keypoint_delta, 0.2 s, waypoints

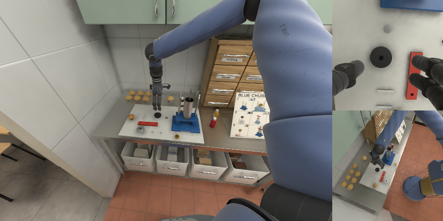R -54 487 644, 2 100 -2, -11 -2 -99, 69, tips 0 -47 176, 15 45 178, -15 45 178. Base. Head -14 40. Camera 632, 0 65 76, 100 0 0

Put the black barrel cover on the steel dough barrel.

R487546513499499509499502500t500500500i500500500m500500500 B500500500
